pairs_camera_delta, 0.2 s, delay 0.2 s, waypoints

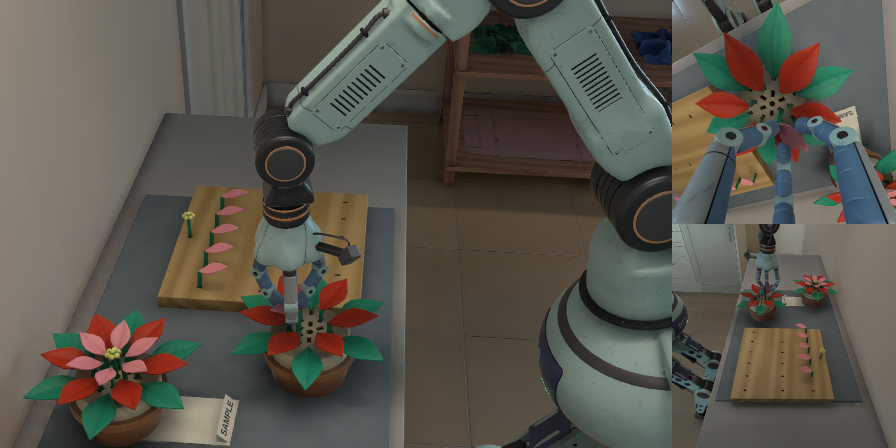R -61 109 1255, 2 80 60, -83 34 -43, 22, tips 0 -15 147, 19 12 147, -18 10 147. Base. Camera 976, 2 -81 -59

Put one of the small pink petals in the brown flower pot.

position x=+0 y=+2 z=+1 rotation rx=-1.5 ry=-0.6 rz=+2.8 grip=-15 thumb thumb_x=+0 thumb_y=+0 thumb_z=+0 index index_x=-4 index_y=-1 index_z=-1 middle middle_x=+3 middle_y=-1 middle_z=-1 | base forward=-1 left=+0 turn_left=+0.0
